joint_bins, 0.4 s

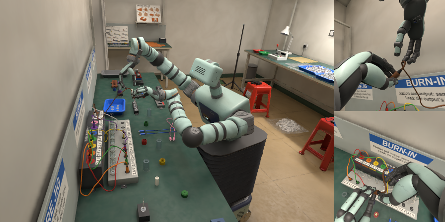R joints 151 59 -90 72 144 -100 108, 622 -89 357, -12 51 -85, 91 -29 -30, 30, tips 13 18 104, 20 61 105, 5 61 105. L joints 109 29 -57 111 35 -128 149, 612 -57 314, 89 -30 -33, -44 -43 -79, 7, tips 12 -29 104, 20 -49 105, 6 -49 105. Torso joints 71. Base. Camera 965 901 747, -44 -78 -45, -88 47 5

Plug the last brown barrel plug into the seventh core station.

126 127 127 134 125 131 131 95 128 128 128 128 128 128 128 128 128 128 128 128 128 128 128 128 0 128 128 128 128 128 128 128 128 128 128 128 128 128
